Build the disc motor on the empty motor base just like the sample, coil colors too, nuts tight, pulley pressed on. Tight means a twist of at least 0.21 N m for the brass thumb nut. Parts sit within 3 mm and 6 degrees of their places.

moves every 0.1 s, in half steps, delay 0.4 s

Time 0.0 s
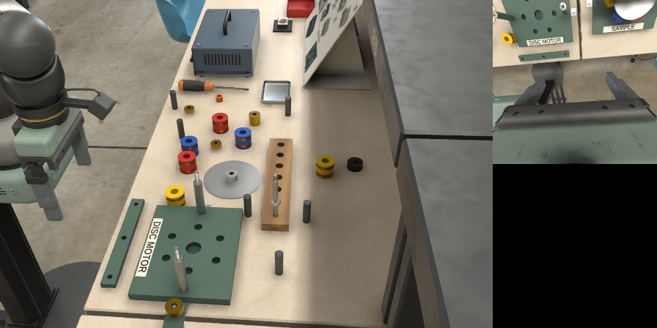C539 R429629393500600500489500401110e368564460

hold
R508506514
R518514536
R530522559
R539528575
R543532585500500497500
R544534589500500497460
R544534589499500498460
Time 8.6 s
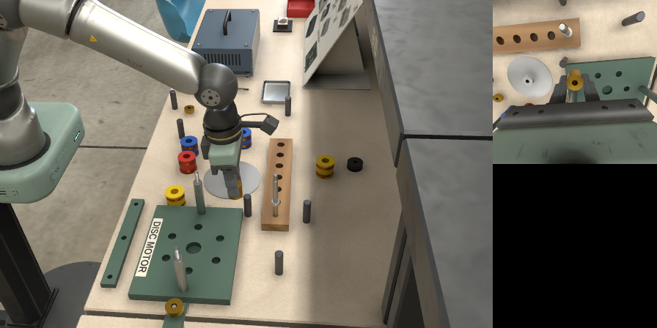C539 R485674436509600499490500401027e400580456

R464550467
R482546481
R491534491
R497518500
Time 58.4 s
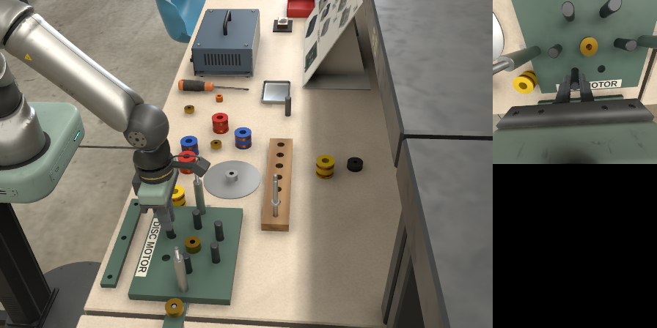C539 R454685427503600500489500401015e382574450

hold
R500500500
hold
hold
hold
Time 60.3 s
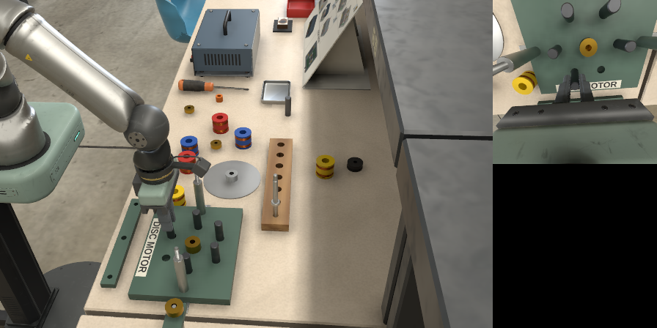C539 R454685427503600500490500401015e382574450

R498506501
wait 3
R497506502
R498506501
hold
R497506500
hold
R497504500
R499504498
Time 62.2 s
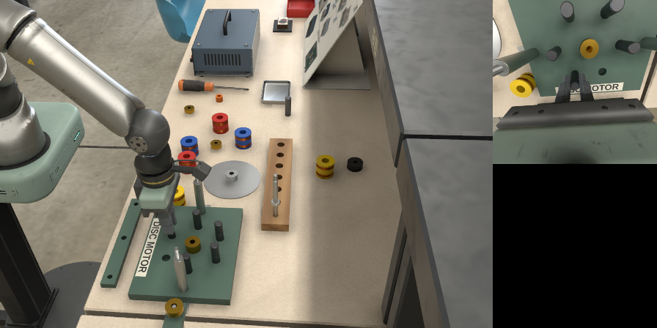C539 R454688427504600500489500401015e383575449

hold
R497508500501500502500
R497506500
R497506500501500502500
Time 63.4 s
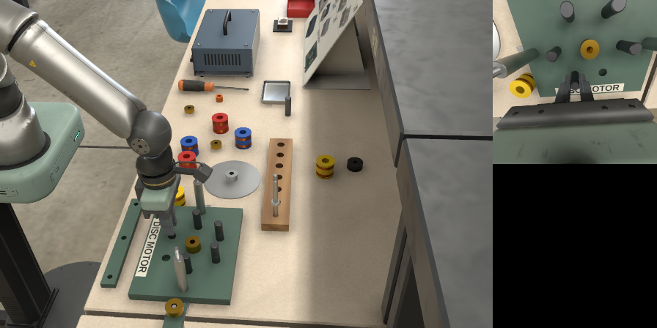C539 R454688427502600500490501401015e384575448

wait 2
R500496500
R500480500
R501462502
R503456510
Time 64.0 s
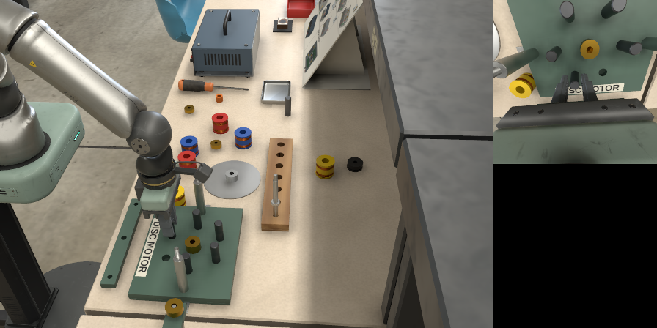C539 R454688427502600500490501401023e384575448

R505462528
R509474557
R513486584
R518494598
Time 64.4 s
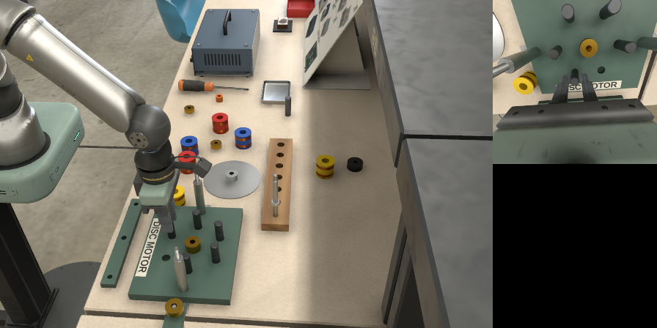C539 R454684427502600500490501401023e382573450

R522498602500500500511
R526498602e521494529
R530498599501500502500
R533500597
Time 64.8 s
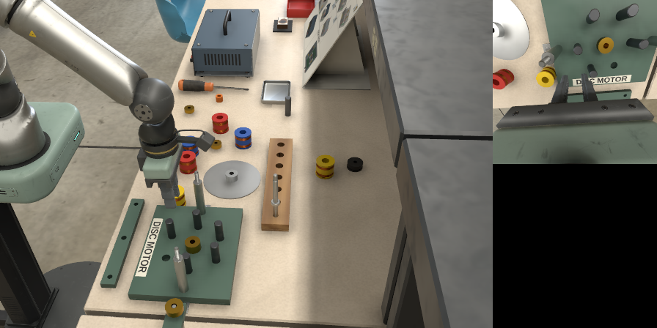C539 R456678439502600500490500401023e382569458

R537498599
R540498597
R545498593
R550498590501500502500
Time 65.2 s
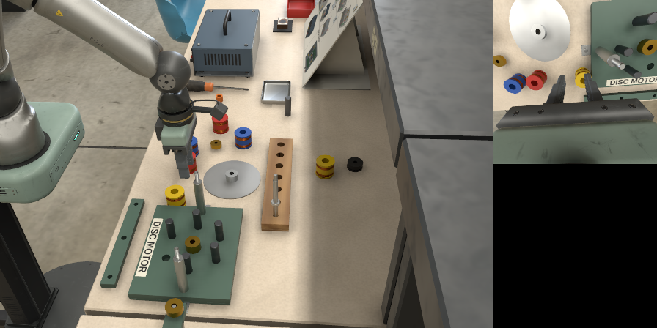C539 R462677461502600500489500401034e386567465

R553498590e553526519
R557500587e554530520
R561498584e559532527
R564498582500500500500e559534531
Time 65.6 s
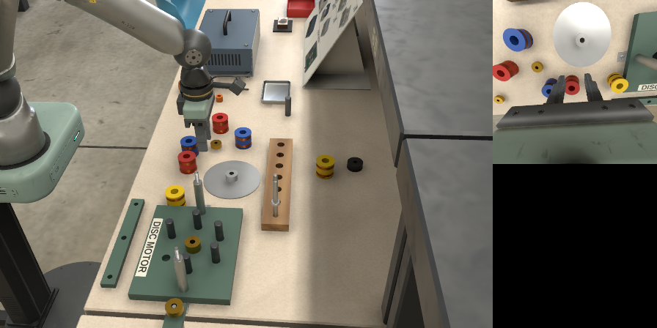C539 R471677483502600500489501401034e395569472

R567500580e562540534
R569500576e561546537
R572498574500500500500
R576498571
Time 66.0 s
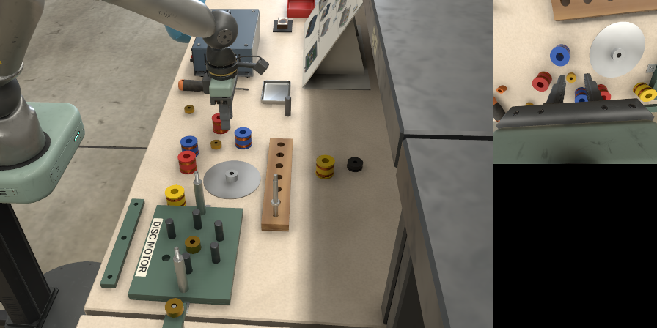C539 R483676502501600501489501401034e407575477

R579500569
R580502563
R574506558
R552516541
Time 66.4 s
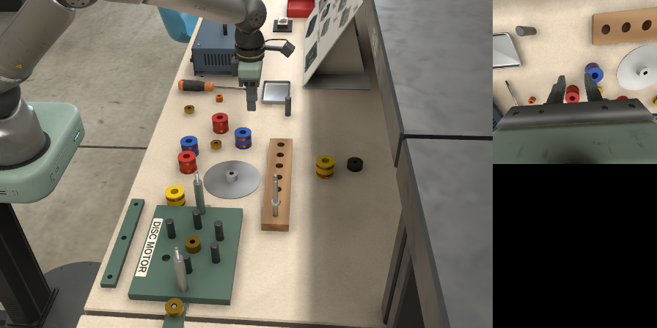C539 R499676519500600501489501401034e421585485

R531522522500500500500
R514514509
hold
hold
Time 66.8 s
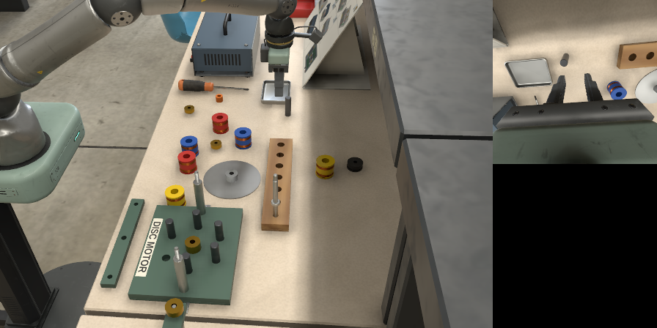C539 R516676533500600501489501401034e434601498

hold
R502524499
R502546499
R500548497499500498500
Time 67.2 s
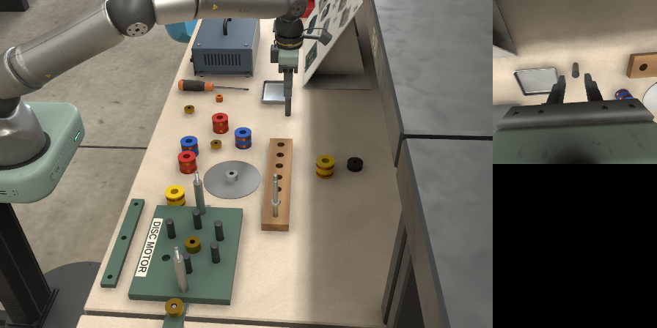C539 R520679537499600501489500401034e437607502

R499534498
R500518500
hold
hold
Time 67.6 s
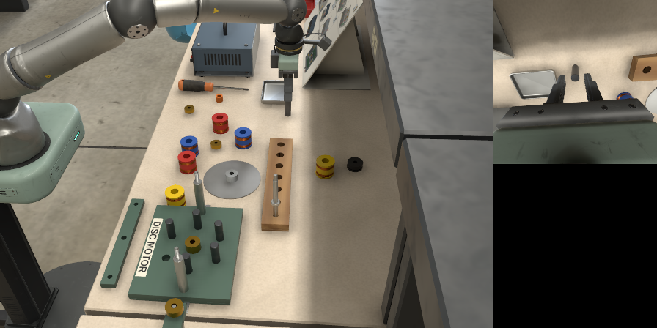C539 R520684537499600501489501401034e438609502

R500500500500500500466
hold
hold
hold
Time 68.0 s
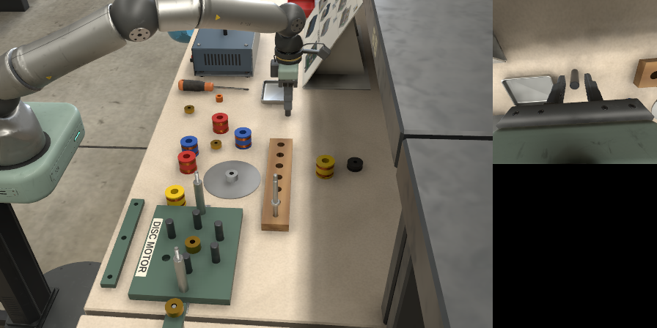C539 R520689536500600500489500401034e439610502

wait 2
R499480496
R498460487
R495450462500504500500
R492454434500506500500e483468453
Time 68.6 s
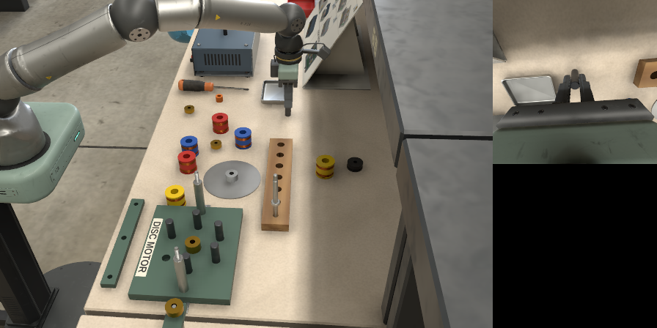C539 R520689536500600500489500401015e439610502

R489466409501508502500
R487480396501508502500
R486488394500510500500
R483492394500510500500
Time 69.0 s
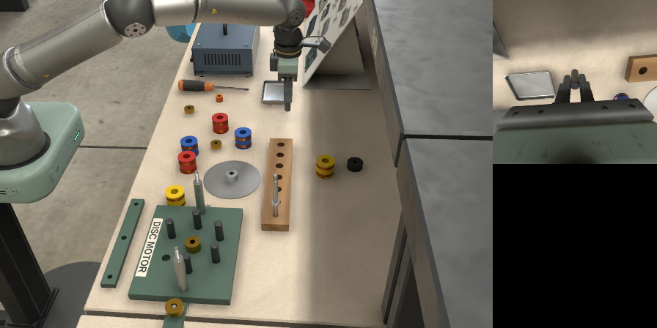C539 R520682532500600500488500401015e437606500

R479492395500510500500
R477492396500512500500
R473490397500512500500
R468492397498512501500e467480447
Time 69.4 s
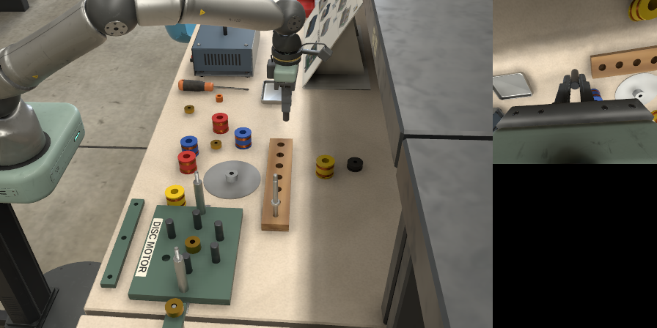C539 R517677511500600500482500402015e432599486

R464492398498512501500
R460490400500512500500
R454490405500512500500
R450490406500512500500
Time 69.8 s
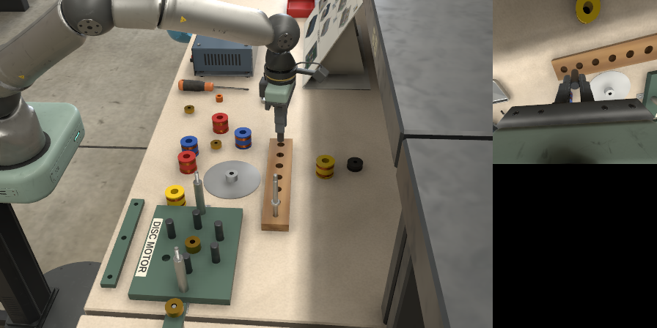C539 R512675488501600501473501404015e425593475

R446492408501512502500
R440492410501514502500
R437492415500512500500
R432490419498512501500e445474471
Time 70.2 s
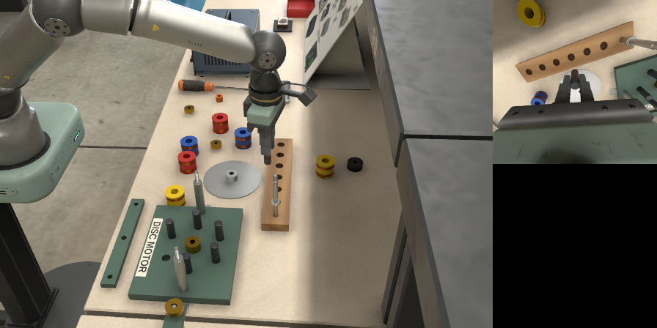C539 R503673466501600500465500407015e416588465

R427490422498512501500
R424492424500512500500
R420494430500510500500
R418498431500510500500
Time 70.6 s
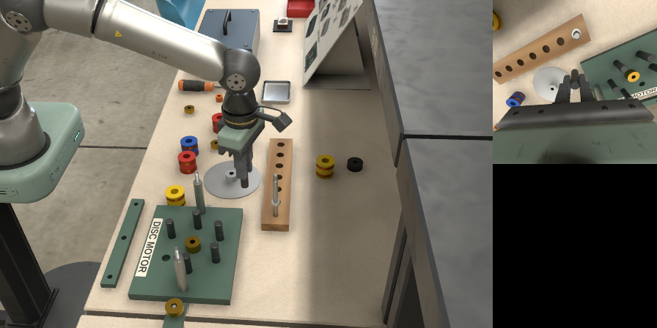C539 R490672446501600501456501410015e405582458

R419510432500510500500
R423522437501508502500
R438538448501506502500
R456550463500506500500
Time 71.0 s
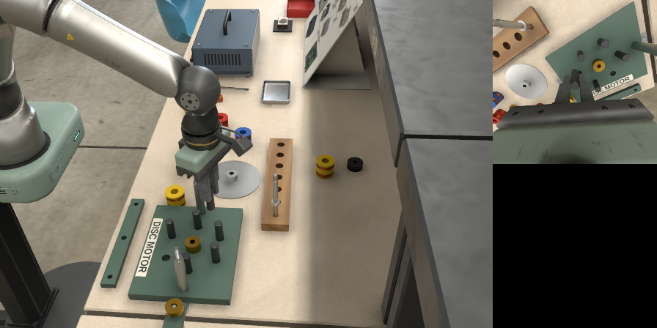C539 R473670429501600500448500415015e393576454

R476548480
R490536493
R497518500498500501500
hold
